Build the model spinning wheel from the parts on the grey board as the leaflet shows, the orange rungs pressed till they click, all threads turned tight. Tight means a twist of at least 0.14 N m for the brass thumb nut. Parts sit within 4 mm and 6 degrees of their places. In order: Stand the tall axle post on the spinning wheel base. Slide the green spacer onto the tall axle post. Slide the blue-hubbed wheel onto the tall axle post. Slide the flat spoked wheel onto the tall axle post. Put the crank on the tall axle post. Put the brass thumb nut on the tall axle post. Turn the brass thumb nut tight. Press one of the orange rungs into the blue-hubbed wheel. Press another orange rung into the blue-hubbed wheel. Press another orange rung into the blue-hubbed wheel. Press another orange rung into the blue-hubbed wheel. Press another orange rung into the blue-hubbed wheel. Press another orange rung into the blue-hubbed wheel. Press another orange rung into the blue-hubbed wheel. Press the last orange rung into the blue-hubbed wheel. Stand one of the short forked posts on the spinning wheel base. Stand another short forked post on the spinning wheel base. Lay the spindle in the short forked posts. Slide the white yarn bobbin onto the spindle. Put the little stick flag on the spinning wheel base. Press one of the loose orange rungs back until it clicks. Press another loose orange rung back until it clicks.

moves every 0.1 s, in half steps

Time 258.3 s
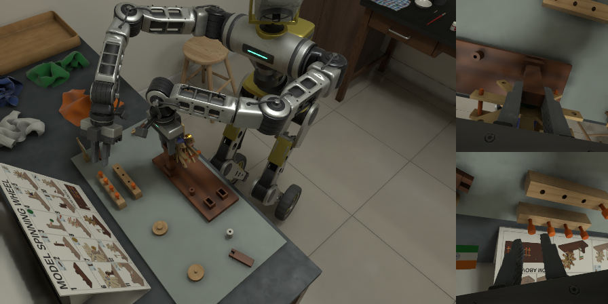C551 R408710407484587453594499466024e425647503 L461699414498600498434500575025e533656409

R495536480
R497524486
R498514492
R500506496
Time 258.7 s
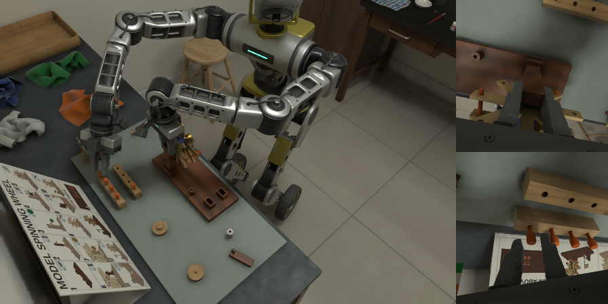C551 R407716404483587453594500466024e426650499 L461699414498600498434500575025e533656409

hold
hold
hold
R500500500500500500476
hold
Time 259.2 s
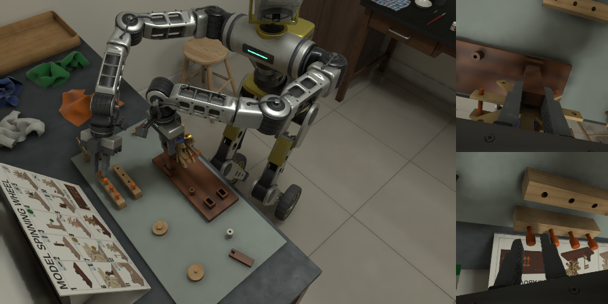C551 R407716404483587453594500466022e426651499 L461699414498600498434500575025e533656409

hold
hold
R500488500
R500468500
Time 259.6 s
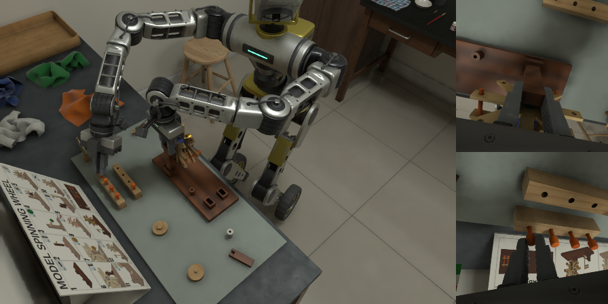C551 R407716404483587453594500466011e426650499 L461699414498600498434500575025e533656409

R500450500499502498500
R501444502499504498500
R502438508496514493500e503464514
R504428518494532483500
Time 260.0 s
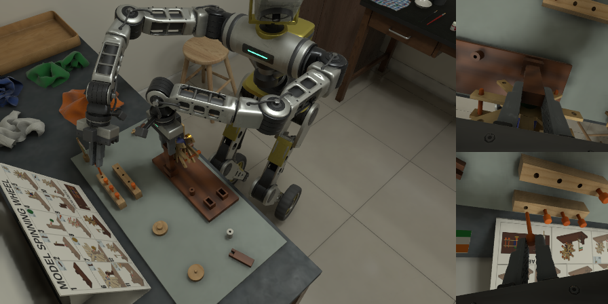C551 R407704404483586452592497462011e426645501 L461699414498600498434500575025e533656409

R508418534492546475500
R516408546489552470500
R523406555488556468500
R530410561490560467500
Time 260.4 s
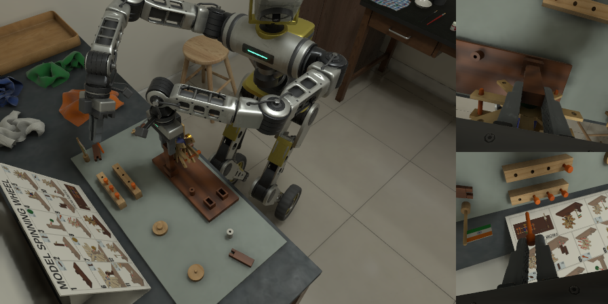C551 R410687412483586452574478436011e426635512 L461699414498600498434500575025e533656409

R539420563489564465500e508454561
R547428563488566463500e511458562
R555440562487566462500e512466559
R564452560487568462500
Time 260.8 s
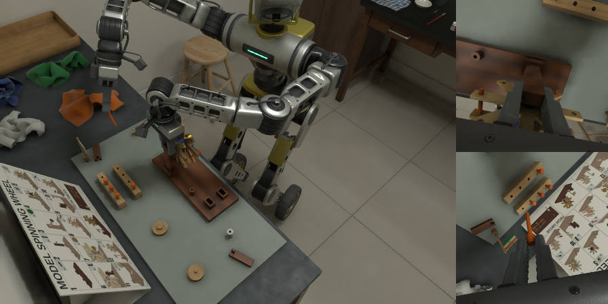C551 R419670425483586452529458414011e428626525 L461699414498600498434500575025e533656409

R570464555485572465500
R575476552483574470500
R577492546479574477500
R578504539476574483500e530458519
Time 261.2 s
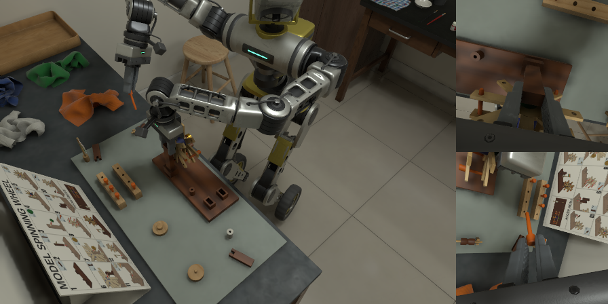C551 R434663437478585452472447420011e431621535 L461699414498600498434500575025e533656409

R577514533474572488500e533456499
R576522527470568490500e526466476
R573530521469566491500e520476450
R571536516466562495500e533466428
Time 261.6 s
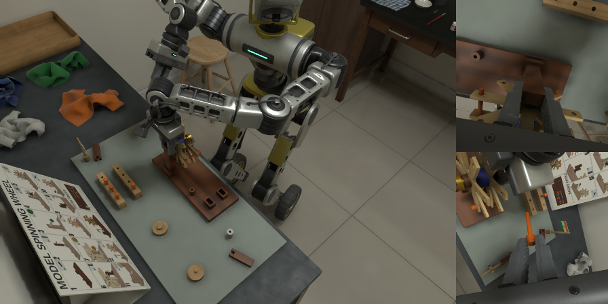C551 R452667445456576452432437463011e437613530 L461699414498600498434500575025e533656409

R572540513463558498500e555452410
R570544510460556500500e571456386
R568550506457554499500
R566554498453554499500
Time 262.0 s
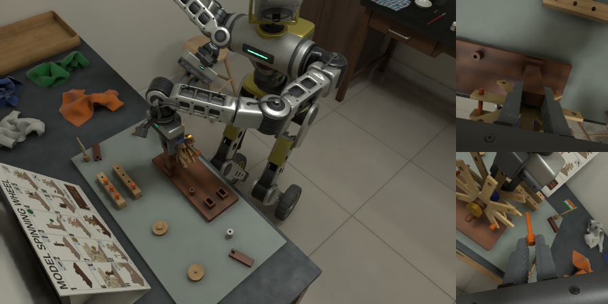C551 R467677447436562454427433512011e452604507 L461699414498600498434501575025e533656409

R561556492449552501500
R547552486448548504500
R518538478454538503500
R496522475465526502500
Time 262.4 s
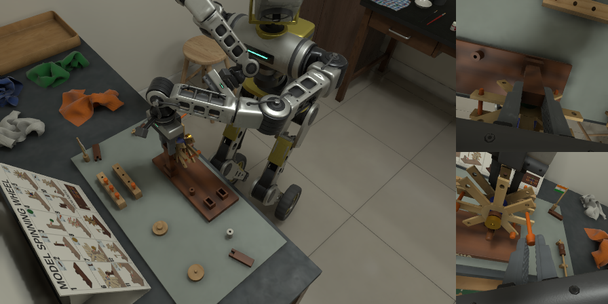C551 R477687444420544459440444557011e475609481 L461699414498600498434500575025e533656409

R490510485482514500500
hold
hold
R496498496498502501500
